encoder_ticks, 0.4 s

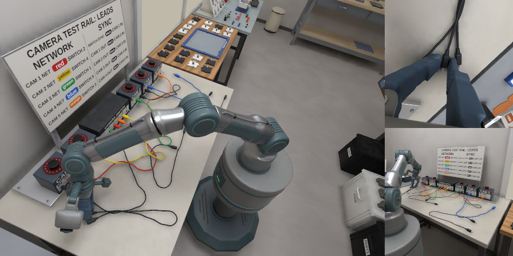R joints -16 56 59 22 62 1, 718 279 13, -2 34 -94, -7 94 34, 17. Torso joints 56. Base. Camera 503 561 842, -16 -65 -74, -98 5 17
1870,2689,2719,2302,2751,2060,17,56,0,0,2048

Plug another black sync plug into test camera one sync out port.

1869,2672,2759,2308,2733,2053,17,56,0,0,2048
